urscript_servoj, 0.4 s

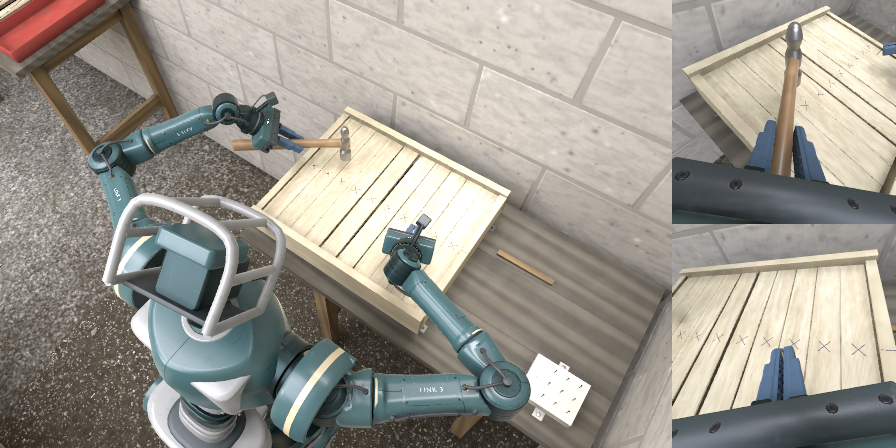R joints 89 56 -95 128 -142 57 70, 508 -138 182, 75 28 -60, 33 -94 -3, 3. L joints 78 68 -71 102 -72 53 -28, 533 237 224, 44 -62 -65, -82 -57 -1, 21. Torso joints 258. Base. Camera -81 -406 1287, 38 34 -86, 60 -80 -5
servoj([1.5594, 0.9753, -1.6565, 2.2272, -2.4701, 0.9974, 1.2171]) # right
rq_move(249) # right
servoj([1.3670, 1.1931, -1.2378, 1.7846, -1.2602, 0.9263, -0.4859]) # left
rq_move(207) # left
set_torso([0.258])
set_base([0.000, 0.000, 0.0000])

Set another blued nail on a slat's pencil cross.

servoj([1.5414, 0.6786, -1.6644, 2.0725, -2.5249, 0.9702, 1.2444]) # right
rq_move(245) # right
servoj([1.3684, 1.2005, -1.2478, 1.7891, -1.2481, 0.9061, -0.4971]) # left
rq_move(255) # left
set_torso([0.260])
